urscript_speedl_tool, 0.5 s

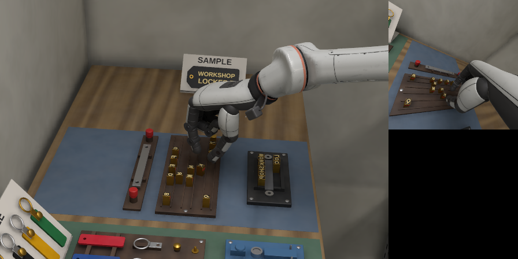R 42 734 1146, -14 99 9, -82 -17 54, 6, tips 21 47 176, 22 86 178, 9 62 104, -14 58 93, -31 56 84. Base. Camera 799, 1 51 86, 100 -3 0

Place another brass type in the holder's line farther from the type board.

speedl(in_tool([0.001, 0.003, 0.003, -0.01, 0.01, 0.02]), a=5)
rq_move(243)
set_thumb([0.000, 0.000, 0.000])
set_index([0.000, 0.000, 0.000])
set_middle([0.000, 0.000, 0.003])
set_ring([0.000, -0.002, 0.001])
set_little([0.001, -0.002, 0.002])
set_base([0.000, 0.000, 0.000])
